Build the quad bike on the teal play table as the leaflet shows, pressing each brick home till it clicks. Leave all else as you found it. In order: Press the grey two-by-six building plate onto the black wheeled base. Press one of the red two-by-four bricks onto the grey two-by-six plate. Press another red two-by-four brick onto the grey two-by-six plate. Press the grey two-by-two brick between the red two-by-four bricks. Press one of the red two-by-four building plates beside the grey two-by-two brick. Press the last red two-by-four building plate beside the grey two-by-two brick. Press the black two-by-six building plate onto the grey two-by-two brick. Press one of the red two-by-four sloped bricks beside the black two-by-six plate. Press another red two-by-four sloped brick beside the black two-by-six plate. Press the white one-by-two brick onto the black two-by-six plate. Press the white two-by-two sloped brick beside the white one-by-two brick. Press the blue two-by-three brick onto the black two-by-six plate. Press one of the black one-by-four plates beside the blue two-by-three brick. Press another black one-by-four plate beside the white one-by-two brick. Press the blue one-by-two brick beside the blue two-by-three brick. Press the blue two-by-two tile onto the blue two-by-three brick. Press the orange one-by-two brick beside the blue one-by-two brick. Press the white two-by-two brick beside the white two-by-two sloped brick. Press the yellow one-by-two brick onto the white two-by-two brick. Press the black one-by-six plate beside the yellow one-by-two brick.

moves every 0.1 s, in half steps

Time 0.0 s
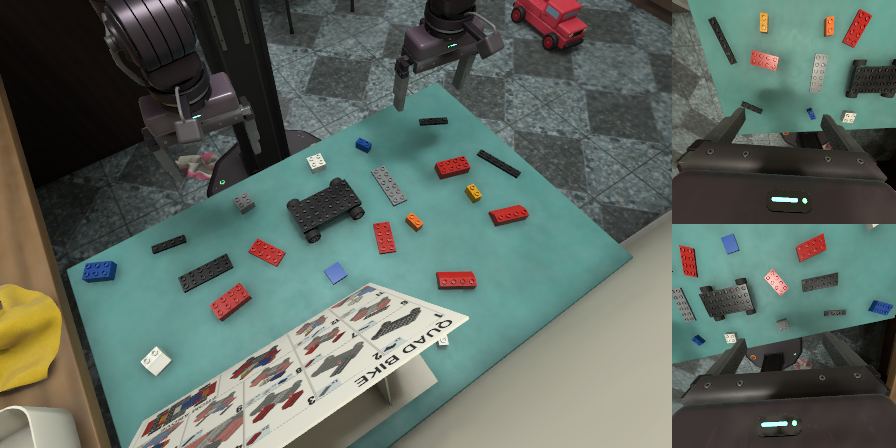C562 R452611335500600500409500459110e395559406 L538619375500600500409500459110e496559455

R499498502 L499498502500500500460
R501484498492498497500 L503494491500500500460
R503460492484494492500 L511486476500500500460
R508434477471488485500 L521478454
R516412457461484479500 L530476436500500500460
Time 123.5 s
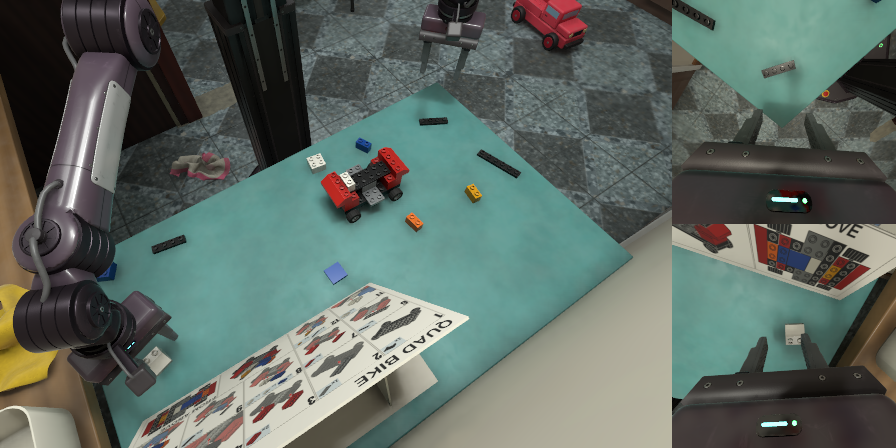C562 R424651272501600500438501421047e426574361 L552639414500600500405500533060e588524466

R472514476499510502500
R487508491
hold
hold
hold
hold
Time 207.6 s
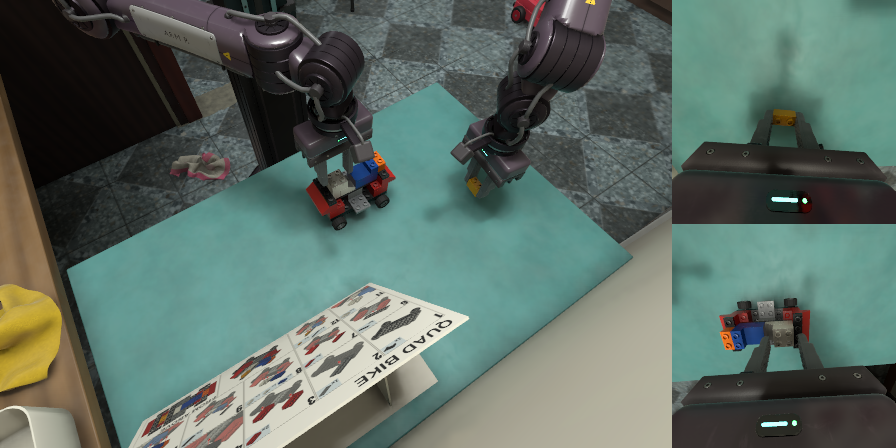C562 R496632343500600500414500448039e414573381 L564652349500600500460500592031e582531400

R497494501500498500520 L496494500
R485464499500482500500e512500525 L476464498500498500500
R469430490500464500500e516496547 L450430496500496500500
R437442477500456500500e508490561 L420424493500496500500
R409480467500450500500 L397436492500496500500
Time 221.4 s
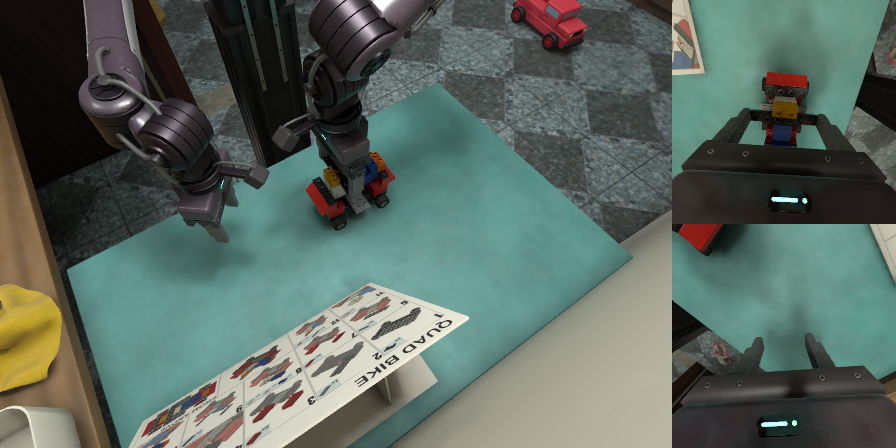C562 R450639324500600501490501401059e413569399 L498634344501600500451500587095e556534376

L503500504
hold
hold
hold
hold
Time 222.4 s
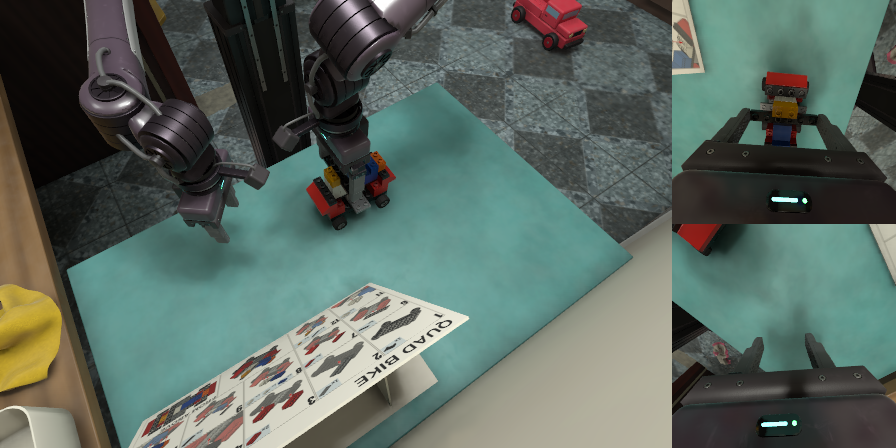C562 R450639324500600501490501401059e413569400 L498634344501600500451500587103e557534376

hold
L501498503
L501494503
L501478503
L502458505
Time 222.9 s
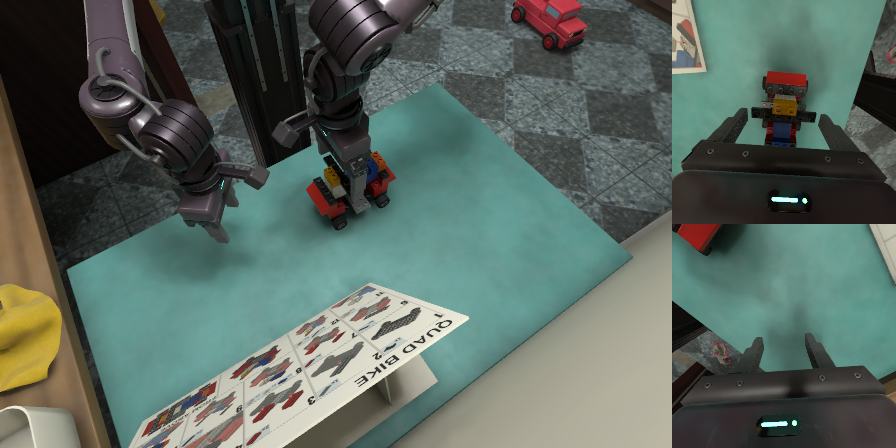C562 R450639324500600501490501401059e413569400 L498631345501600500451500587103e557533376

L506438514e524466497
L512426529500502500460e532440492
L523428554500500500460e543424496
L534440575500500500460e556436514
L541460588e558462531
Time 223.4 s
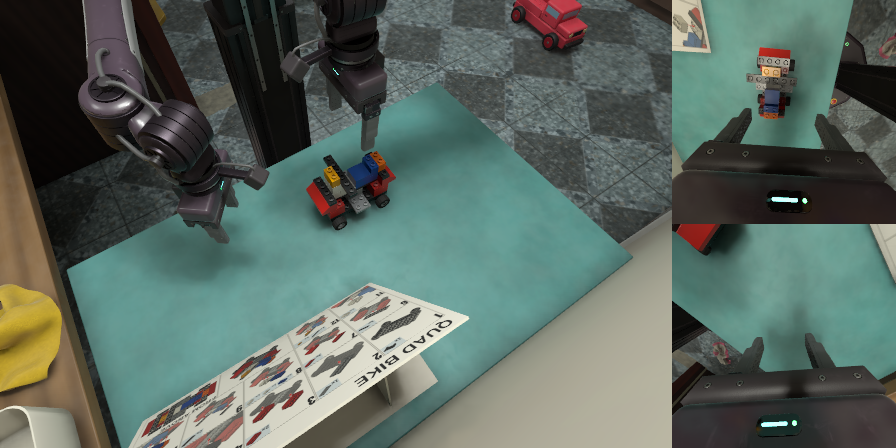C562 R450639324500600501490501401059e413569400 L504614357500600499451501587085e568519377

L542476591502500501468e547460530
L536496581e539472528
L528510563
L517522541
L507526520e508526518
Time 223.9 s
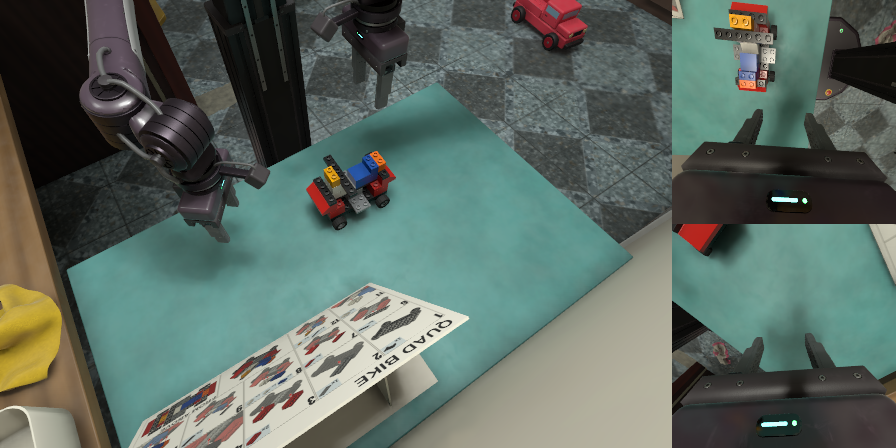C562 R450639324500600500490501401059e413569400 L512615374500600500451500587060e578515385

L503516506e502522513
hold
L500500500
L499500502
hold
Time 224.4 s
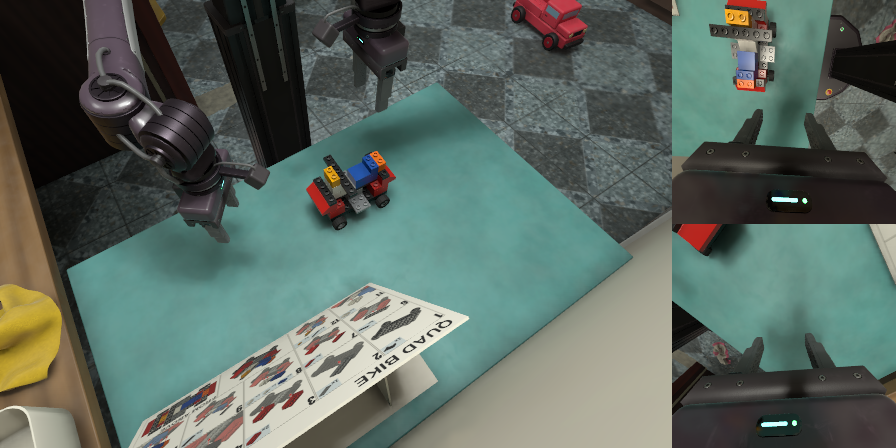C562 R450639324500600501490501401059e413569399 L512617374500600500451500587060e578517386

hold
hold
hold
hold
hold
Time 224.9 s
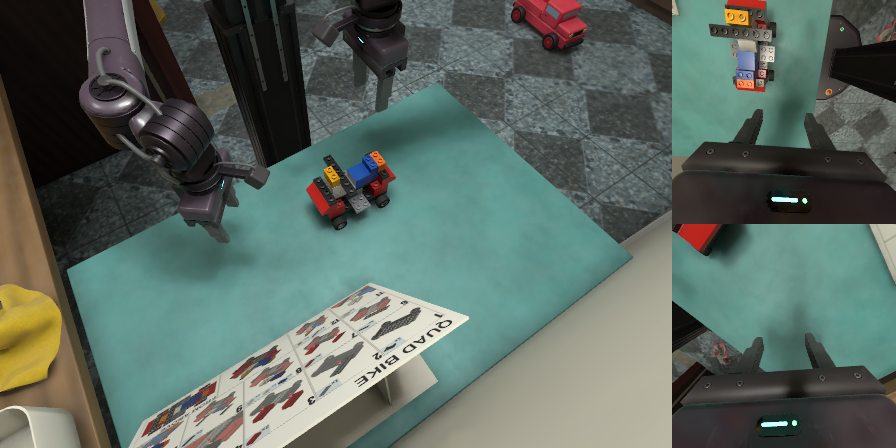C562 R450639324500600501490501401059e413569399 L512617374500600500451500587060e578517386

done
